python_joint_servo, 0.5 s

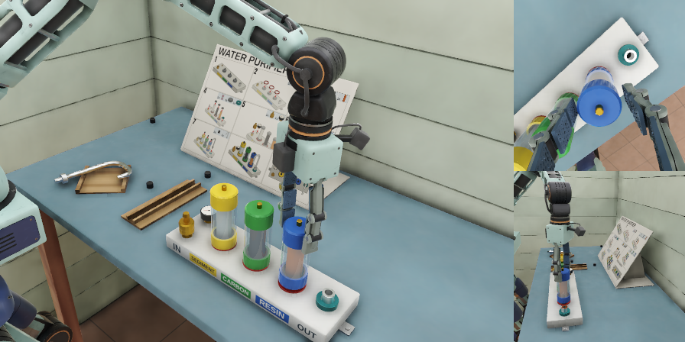R joints 27 46 -46 81 34 67 -52, 354 -469 1001, 0 0 -100, -43 -90 0, 65. Torso joints 378. Base. Camera -163 -768 1471, 68 52 -52, 63 -78 4
arm.servo_j([0.469, 0.795, -0.807, 1.418, 0.593, 1.177, -0.905])
arm.gripper.move(0.065)
torso.move(0.378)
base.move(0.000, 0.000, 0.000)

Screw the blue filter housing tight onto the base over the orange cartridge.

arm.servo_j([0.603, 0.722, -0.570, 1.415, 0.410, 1.124, -1.881])
